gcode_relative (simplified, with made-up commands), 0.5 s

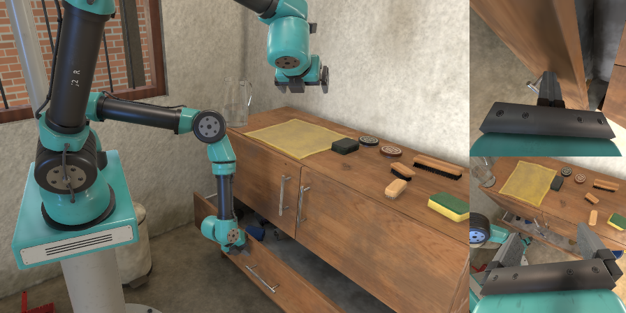R 590 -298 839, 60 53 -60, 71 -69 10, 94. L 558 -47 132, 68 -2 -74, 66 -43 62, 0. Camera 94 -1041 1052, 35 84 -43, 92 -38 0

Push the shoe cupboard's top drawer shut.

T1 G91 G1 X-0.3 Y-0.7 Z0.0
T2 G91 G1 X91.8 Y23.0 Z-0.2 A0.0 B0.0 C0.0 S0.3
